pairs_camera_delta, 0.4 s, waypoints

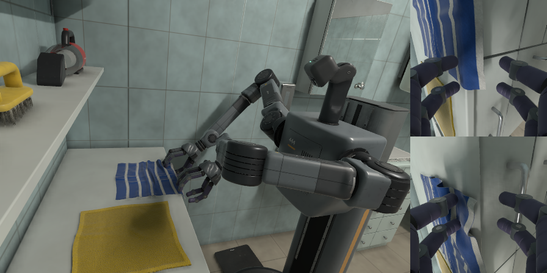R -179 164 1223, -80 60 -3, 52 72 47, 58, tips 22 -39 176, 22 39 176, -22 39 176, -22 -38 175. L -85 238 1031, -80 60 -2, 52 71 47, 58, tips 22 38 176, 22 -39 176, -22 -39 176, -22 39 176. Camera 1445, 11 -93 -35

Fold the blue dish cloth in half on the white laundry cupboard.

R: position x=-9 y=+0 z=-3 rotation rx=+0.2 ry=-0.3 rz=-0.5 grip=-1 thumb thumb_x=+1 thumb_y=+2 thumb_z=-1 index index_x=+0 index_y=+0 index_z=+0 middle middle_x=+0 middle_y=+0 middle_z=+0 ring ring_x=+0 ring_y=+1 ring_z=+1 | L: position x=-1 y=+0 z=+0 grip=-1 thumb thumb_x=+0 thumb_y=+0 thumb_z=+0 index index_x=+0 index_y=+0 index_z=+0 middle middle_x=+0 middle_y=-1 middle_z=+0 ring ring_x=+0 ring_y=+0 ring_z=+0
